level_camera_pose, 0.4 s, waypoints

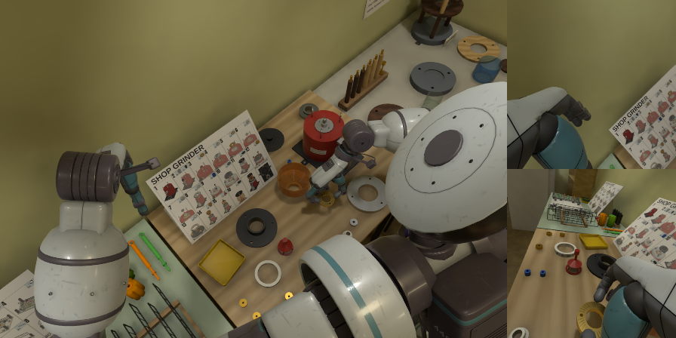R 157 1120 566, 7 96 -28, -97 0 -25, 30, tips 24 24 137, 25 92 136, 9 56 78. L -342 699 411, 0 100 0, 45 0 -89, 119, tips 21 14 152, 30 -130 154, 6 -130 154. Base. Camera 1208, -7 85 53, 100 9 0
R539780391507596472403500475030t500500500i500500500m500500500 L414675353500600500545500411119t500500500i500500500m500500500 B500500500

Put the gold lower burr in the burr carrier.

R544748416512596473408500461014t500520493i502483494
